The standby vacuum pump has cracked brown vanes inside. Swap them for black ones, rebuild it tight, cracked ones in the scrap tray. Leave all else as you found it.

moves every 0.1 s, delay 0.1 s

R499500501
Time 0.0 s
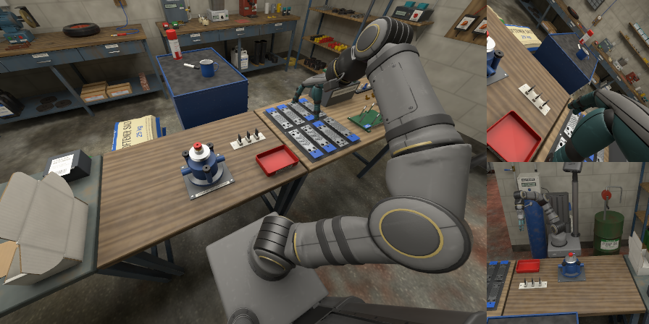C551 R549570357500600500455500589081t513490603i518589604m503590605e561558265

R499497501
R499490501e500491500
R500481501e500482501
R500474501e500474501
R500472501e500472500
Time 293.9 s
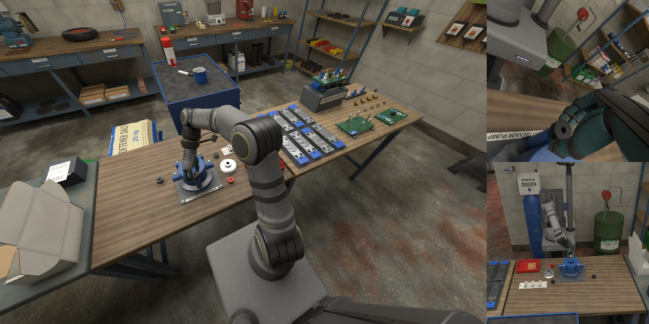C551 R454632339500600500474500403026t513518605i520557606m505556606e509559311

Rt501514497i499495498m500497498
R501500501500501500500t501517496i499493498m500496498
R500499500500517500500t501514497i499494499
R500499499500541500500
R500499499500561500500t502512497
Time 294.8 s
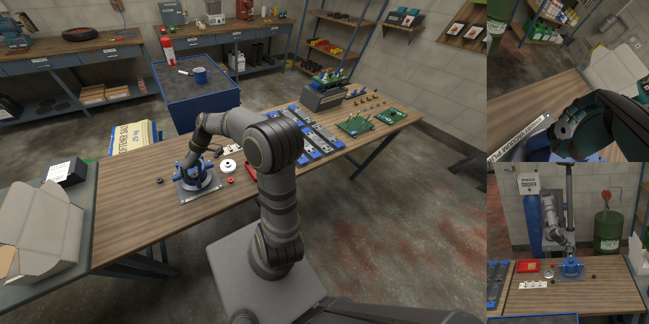C551 R454632339501600500415501447024t512519605i520555605m505555605e516551298

R501499500500577501500
R501499500500570501500t504519495
R500499500500560501500m500494498
R500499500501551501500e497499466
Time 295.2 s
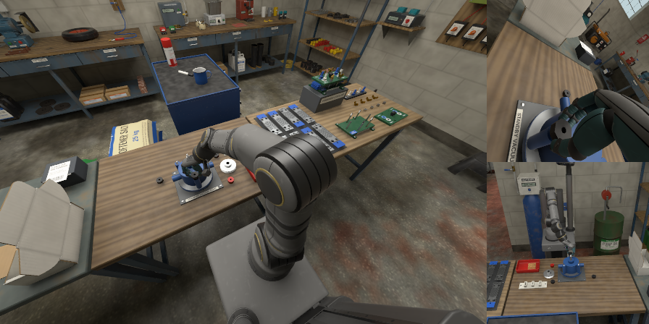C551 R454632339501600499404501529023t511520605i520556605m505556605e520546279

R499498500501547501500t505517495i498491497m500492497
R499498500501547501500
R498498500501548501500e460512454
R499498501501551500500
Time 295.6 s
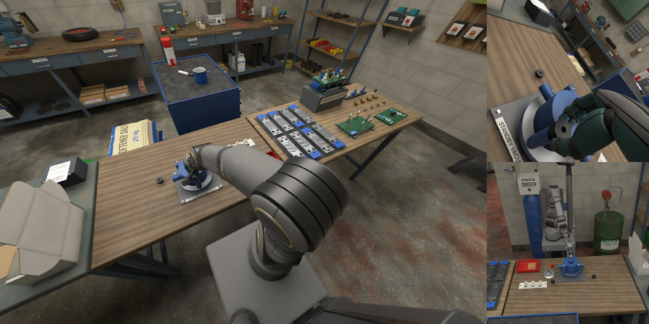C551 R455632339500600499435501576023t512521605i520556605m505557605e517546269

R499499501500559499500
R500501501500568499500
R501502501500573499500
R501502500500576500500
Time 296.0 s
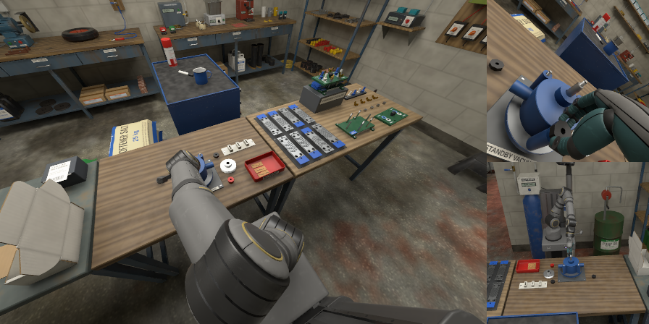C551 R454631339500600499492501600022t514521604i520556605m505557605e498556251

R501502500500576500500
R501502500500576500500t501510498i499495499m500494498
R501501500500576499500t500502500i500499500m500499500
R501501500500569499500t500499500i500501500m500501500
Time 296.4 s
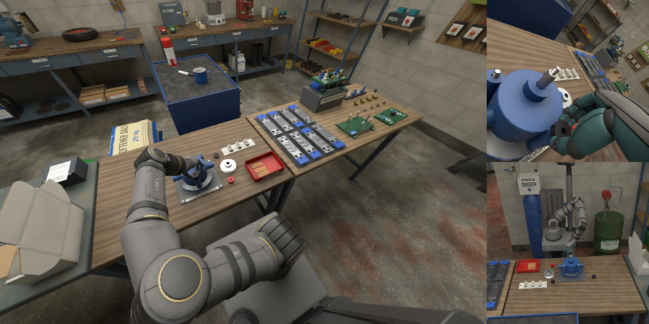C551 R454632339499600500562501579022t514522604i520556605m505557605e476575250

R501501499499546499500t500499500i500501500m500501500
R501501499499515500500t500498500i500502500m500502500
R501500499499480500500t500497500i500502500m500502500
R501499500500454501500t500493500i499506500m500506500e523477466
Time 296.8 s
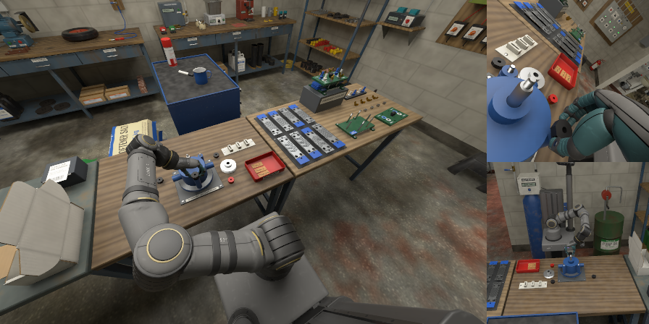C551 R454632339500600500598500522026t514520605i520558605m505559606e467583261

R501498500500437500500t499495500i499507500
R501499501500430500500i500505500m500503499
R501499501501426499500i500502500
R501500501501425500500
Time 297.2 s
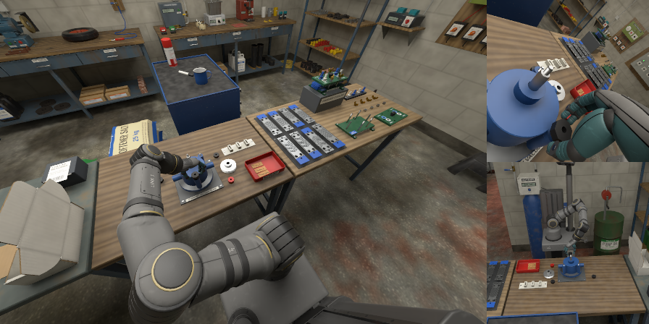C551 R454632339499600499569501572038t514515605i520565605m505565606e476574250

R501500500501425500500i500499500
R500500500501428500500
R500501500501435500500
R500502501501443500500
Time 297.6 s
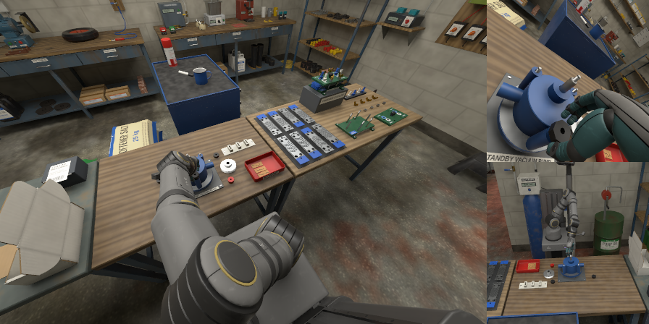C551 R454631339500600500493500600038t513514605i520565605m505564605e498556251

R500503501500449500500e554478554
R501505501500452499500
R501505501500454499500
R501503502501455499500
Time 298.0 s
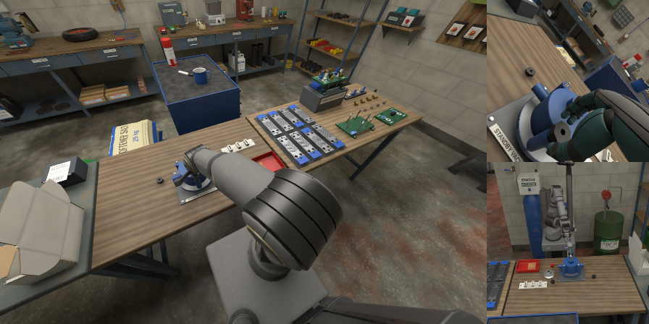C551 R454631339499600499436500577038t513514605i520564605m505564605e517546268

R501501502501449500500
R500499502501439500500
R499498502500431501500
R499498502500426502500
